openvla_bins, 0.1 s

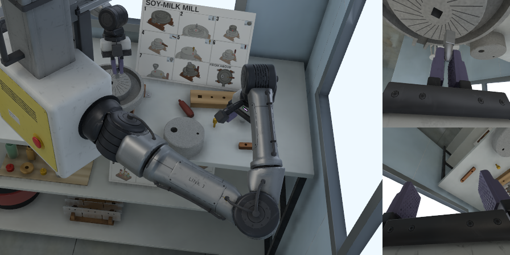R 147 -3 1382, -8 66 75, -71 -56 42, 94. L -247 -195 1747, 2 91 41, 97 -11 21, 11. Base. Camera 2197, 8 -66 -75

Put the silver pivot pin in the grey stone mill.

128 128 128 128 128 128 255 125 131 131 129 130 131 0 128 128 128
